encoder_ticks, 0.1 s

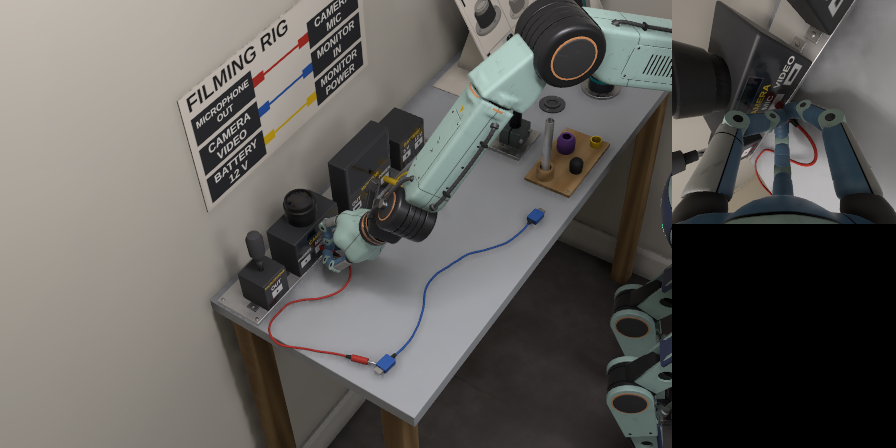R joints -30 53 83 -81 36 -60, 637 227 47, 63 -26 -73, -68 28 -68, 0, tips 0 -2 140, 9 2 144, -10 2 144. Torso joints 280. Base. Camera 233 1287 1309, 24 -64 -73, -96 -25 -9
1711,2652,2991,1124,2458,1367,0,0,-2,140,9,2,144,-10,2,144,280,0,0,2048

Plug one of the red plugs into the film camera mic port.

1710,2655,2989,1114,2464,1375,15,0,4,136,-12,-7,128,11,-6,128,280,0,0,2048
